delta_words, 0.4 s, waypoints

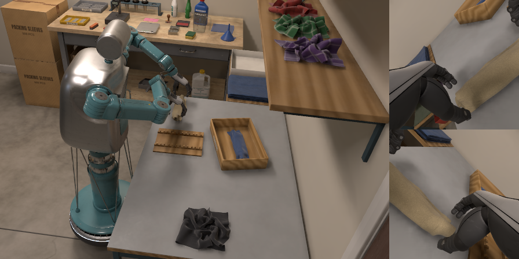R -39 1112 1649, 0 100 0, 100 0 -8, 62, tips 15 8 125, 21 85 126, 4 85 125. L -14 1110 1862, 0 100 0, -99 0 13, 62, tips 15 -8 125, 21 -85 126, 4 -85 125. Base. Camera 1960, 4 59 80, 100 -6 0

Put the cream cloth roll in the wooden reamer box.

R right 2 down 34 near 2 tipaway 0t500500500i500500500m500500500 L down 34 open 1t500500500i500500500m500500500
